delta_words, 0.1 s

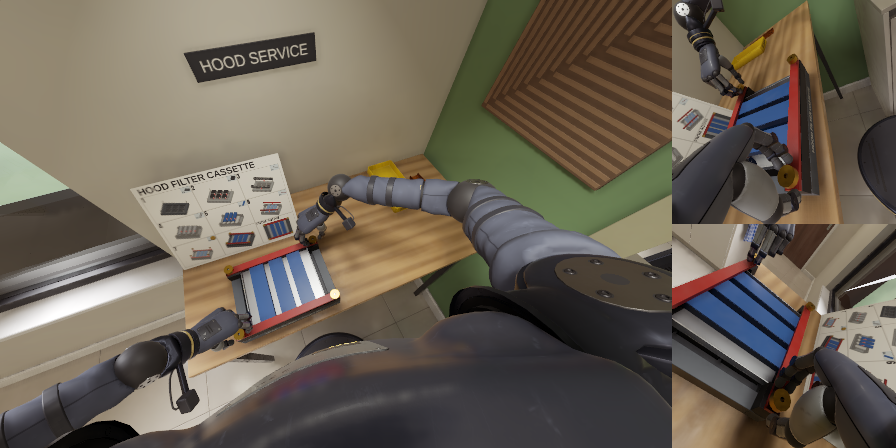R -77 660 354, 0 100 0, -93 0 -38, 32, tips 15 23 124, 24 70 125, 6 70 125, -10 40 66, -22 39 60. L -259 658 65, 0 100 -1, -68 0 -73, 32, tips 15 -24 124, 23 -71 126, 6 -70 125, -10 -40 66, -22 -40 58. Base. Head -18 58. Camera 745, 0 85 53, 100 0 0

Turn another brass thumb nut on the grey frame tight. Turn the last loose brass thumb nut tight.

R left 2 up 1 away 1 ccw 16 open 1t500500500i500499500m500500500r500500500l500500500 L right 1 away 1 ccw 16 open 1t500500500i500500500m500500500r500500500l500500501 B500500500 E499500
